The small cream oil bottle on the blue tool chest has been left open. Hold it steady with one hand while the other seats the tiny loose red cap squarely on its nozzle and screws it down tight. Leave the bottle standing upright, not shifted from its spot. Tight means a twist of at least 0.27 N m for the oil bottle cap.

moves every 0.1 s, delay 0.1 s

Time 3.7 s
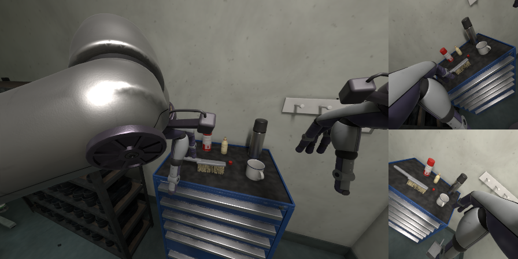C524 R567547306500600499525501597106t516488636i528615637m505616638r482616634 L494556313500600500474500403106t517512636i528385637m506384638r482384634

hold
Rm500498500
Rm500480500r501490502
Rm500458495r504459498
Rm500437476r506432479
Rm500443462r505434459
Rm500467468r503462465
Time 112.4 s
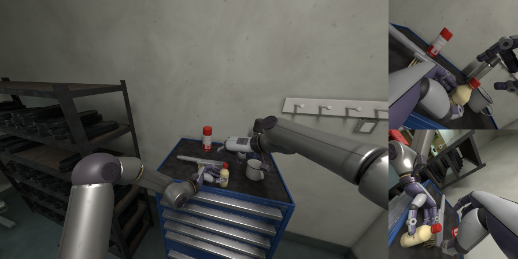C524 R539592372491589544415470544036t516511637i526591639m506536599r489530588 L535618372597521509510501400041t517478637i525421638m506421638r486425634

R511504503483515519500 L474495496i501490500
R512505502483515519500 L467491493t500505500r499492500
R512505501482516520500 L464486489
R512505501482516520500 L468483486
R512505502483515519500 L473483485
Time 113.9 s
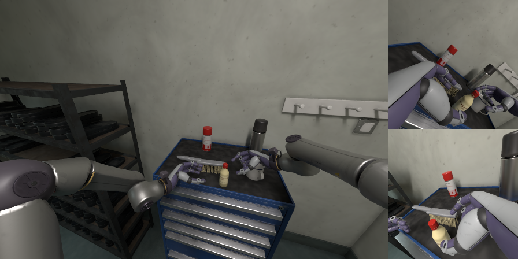C524 R549606373421562504505500600036t516511637i526591639m506536599r489530588 L508605362597521509510501400065t516489637i526408638m505408638r485408634

hold
R499500500
hold
hold
R495504500
R488509500
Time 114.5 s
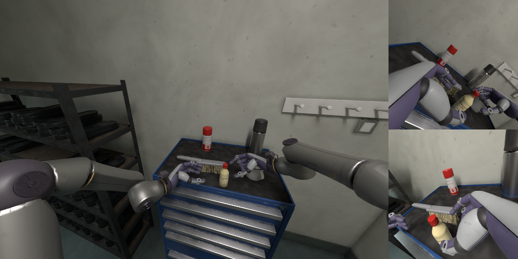C524 R548608373421561504505500600036t516511637i526591639m506536599r489530588 L508605362597521509510501400065t516489637i526408638m505408638r485408634

R483513500
R482514500
R485513501
R488510501
R492506500
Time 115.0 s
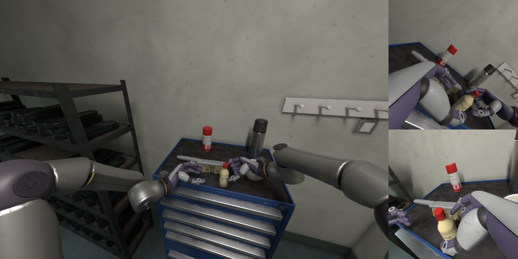C524 R540615373421561504505500600036t516511637i526591639m506536599r489530588 L508605362597521509510501400065t516489637i526408638m505408638r485408634

hold
hold
R500500500
Rt500504500i500496500
hold
Ri500496500
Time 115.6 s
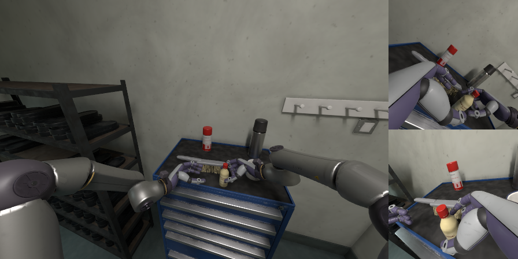C524 R538616373421561504505500600034t516513637i526589639m506536599r489530588 L508605362597521509510501400065t516489637i526408638m506408638r485408634

Rt500503500i499495500
Rt500503500i500495500
Rt500503500i499494500
Rt500504500i499493500
Rt500504500i499493500
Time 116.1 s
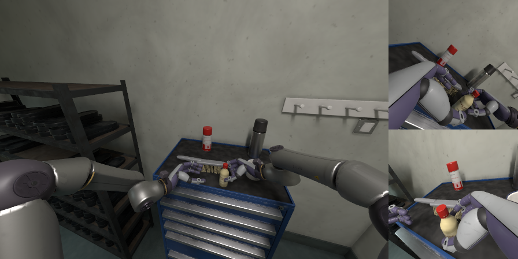C524 R538616373421561504505500600025t516517637i525581639m506536599r489530588 L508605362597521509510501400065t516489637i526408638m506408638r485408634

Rt500505500i499493500
Rt500505500i499493500
Rt500501499i500497499
Rt500508498i499491497m500499498r500500498
Rt501516497i499484495m500498495r500498495
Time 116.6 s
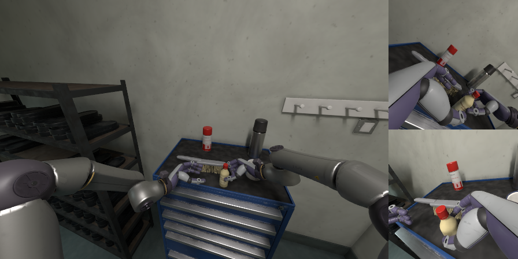C524 R538616373421561504505500600019t516520637i525575639m506536599r489530588 L508605362597521509510501400065t516489637i526408638m506408638r485408634

Rt502520496i499481494m500498495
Rm500498495r500499495
Rt502520496m500498495r500499495
Rm500498495r500499495
Rt503519496m500498495r500499495
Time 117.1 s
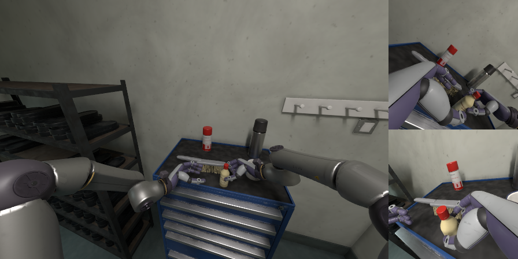C524 R538616373421561504505500600014t515522636i524573638m505533590r489528580 L508605362597521509510501400065t516489637i526408638m505408638r485408634

Rm500499495r500499495
R501493504500501500500m500499495r500499495
R503482510500503500500i498481494m500499495r500500495
R504472514500507500500
R505467515501510499500m500500496r500501497
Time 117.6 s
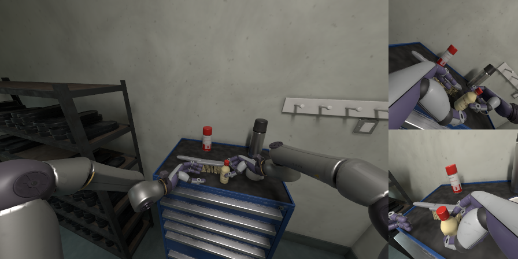C524 R539611376421561506508500600013t515522636i524573638m505531583r489527572 L508605362597521509510501400065t516489637i526408638m506408638r485408634

R506465516501512499500
R507462517500513500500
R506462518500514501500
R507463519501514500500
R508468523500515500500
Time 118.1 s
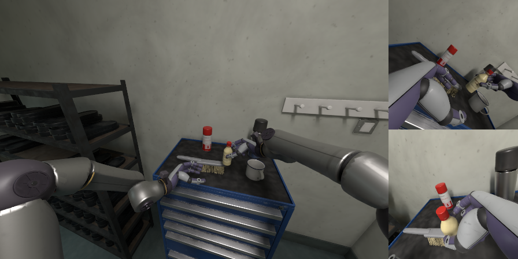C524 R542591386425562525531500595013t515522636i524573638m506531579r489528570 L508605362597521509510501400065t516489637i526408638m505408638r485408634

R508474528500517500500
R507486534501517500500
R507497538501516500500t505519496m500501499
R506509538501515500500
R505516538501514500500
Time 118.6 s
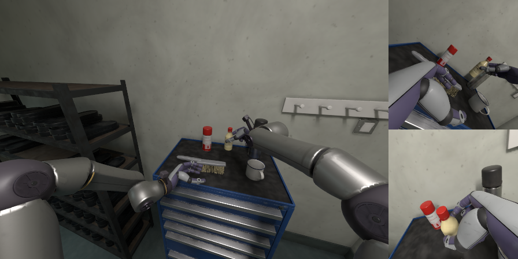C524 R547583404436562545558500581014t515522636i524573638m505532579r489528570 L508605362597521510510501400065t516489637i526408638m505408638r485408634

R504522536500512500500
R505526535500512500500
R505528534501511501500
R505528534501510501500
R504527534501511500500
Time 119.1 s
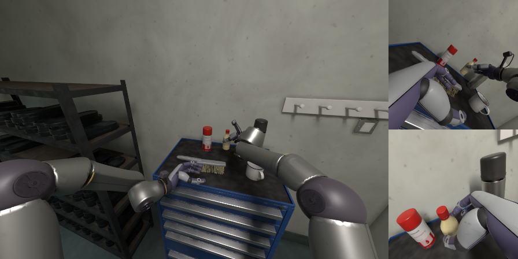C524 R550596423447562558574500567014t515522636i524573638m506532578r489528570 L508605362597521510510501400065t516489637i526408638m505408638r485408634

R504527534501512500500
R504527530500510500500
R504526527500508500500
R503522520501507500500
R502519513500505500500
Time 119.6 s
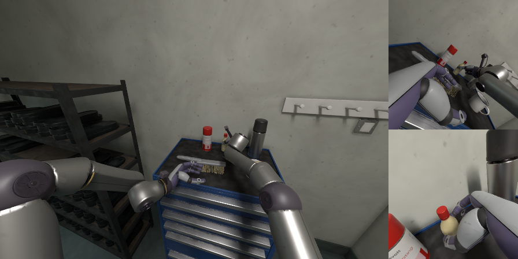C524 R552611440458562566585500553014t515522636i524573638m505532578r489528570 L508605362597521510510501400065t516489637i526408638m505408638r485408634

R502511506500503500500
R500505502
hold
hold
R500500500
